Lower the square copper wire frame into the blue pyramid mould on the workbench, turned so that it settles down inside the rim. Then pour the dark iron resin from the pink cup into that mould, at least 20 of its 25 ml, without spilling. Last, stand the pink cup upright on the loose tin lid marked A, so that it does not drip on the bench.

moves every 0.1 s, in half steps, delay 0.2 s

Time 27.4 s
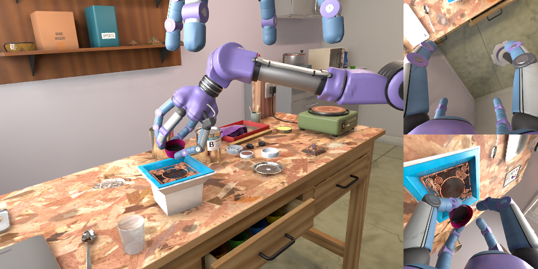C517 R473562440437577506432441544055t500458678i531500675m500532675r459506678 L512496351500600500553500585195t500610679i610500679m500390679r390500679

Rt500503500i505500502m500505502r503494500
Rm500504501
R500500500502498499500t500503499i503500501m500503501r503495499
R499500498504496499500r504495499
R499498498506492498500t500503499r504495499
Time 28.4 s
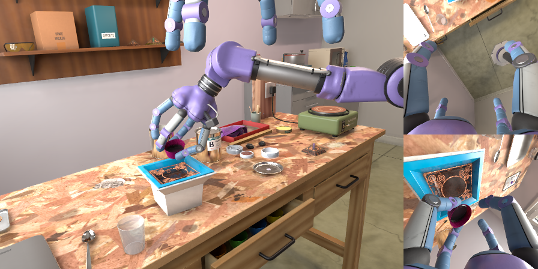C517 R473562440438578505426440530065t500456679i539500678m500540678r455504679 L512496351500600500553500585195t500610679i610500679m500390679r390500679

R500500494519468495500
R500500494519468495500
R499500492519468493500
R499500492519468493500
R499500492519468495500
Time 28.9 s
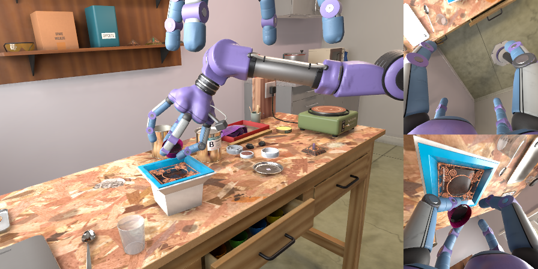C517 R472562438441581502419441496065t500456679i539500678m500541678r455504680 L512496351500600500553500585195t500610679i610500679m500390679r390500679

R502502493519468495500
R502502493519468495500
R500500494520470497500
R500500494519470499500
R502500493519472504500
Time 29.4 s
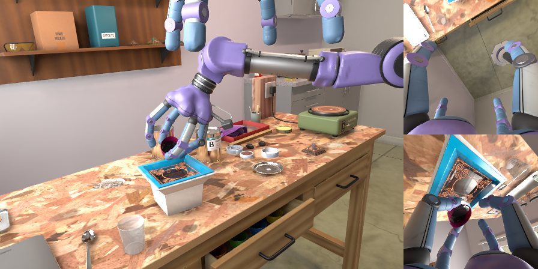C517 R473563436445584500423449462065t500456679i539500678m500541678r455504680 L512496351500600500553500585195t500610679i610500679m500390679r390500679

R502502493519472505500
R503502492519474505500
R502498493518476508500
R502500493518478508500
R502502495519480510500
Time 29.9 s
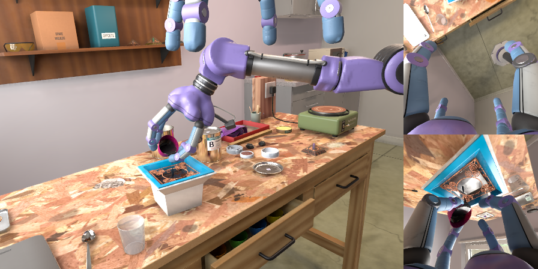C517 R473562434443582500437456435065t500456679i539500678m500541678r455504680 L512496351500600500553500585195t500610679i610500679m500390679r390500679

R504500494517480511500
R504500494515482511500
R503498497515484511500
R504498494516486513500
R505496496515488516500
